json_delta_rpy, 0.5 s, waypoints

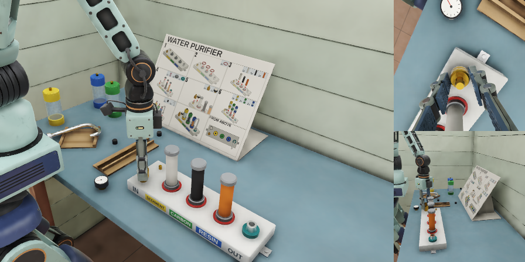R 245 -229 914, 0 1 -100, 70 71 1, 35. Base. Camera -239 -770 1471, 68 52 -52, 63 -78 4

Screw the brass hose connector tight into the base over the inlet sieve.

{"arm": {"position": {"x": 0.4, "y": 0.4, "z": -0.1}, "rotation": {"roll": -0.1, "pitch": 0.1, "yaw": -1.8}, "grip": 0.14}}
